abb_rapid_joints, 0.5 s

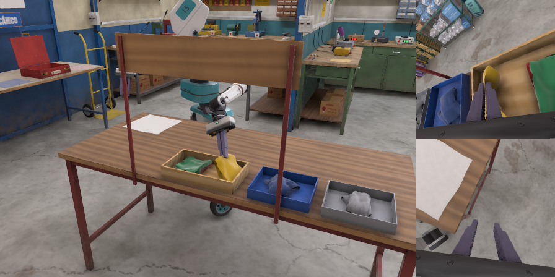R joints 64 47 -47 108 74 -103 4, 494 -225 942, 22 14 -97, 71 -70 6, 39. L joints 57 79 -58 54 52 -51 9, 461 860 906, 32 65 -69, 46 -75 -48, 4. Torso joints 318. Base. Camera 1223 1874 1523, -51 -77 -39, -83 56 0
T_ROB_R: MoveAbsJ [64.3,47.3,-47.0,108.0,74.4,-102.9,3.8], vmax, fine, tool0;
T_ROB_R: g_MoveTo 38.9;
T_ROB_L: MoveAbsJ [56.7,79.0,-58.4,54.2,51.7,-51.1,8.7], vmax, fine, tool0;
T_ROB_L: g_MoveTo 4.3;
Set_torso [317.8];
Set_base [0.0,0.0,0.0];

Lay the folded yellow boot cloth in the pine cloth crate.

T_ROB_R: MoveAbsJ [64.2,47.4,-47.0,108.1,74.3,-102.7,3.7], vmax, fine, tool0;
T_ROB_L: MoveAbsJ [56.8,76.6,-63.1,55.9,50.3,-50.8,15.9], vmax, fine, tool0;
T_ROB_L: g_MoveTo 6.2;
Set_torso [319.2];
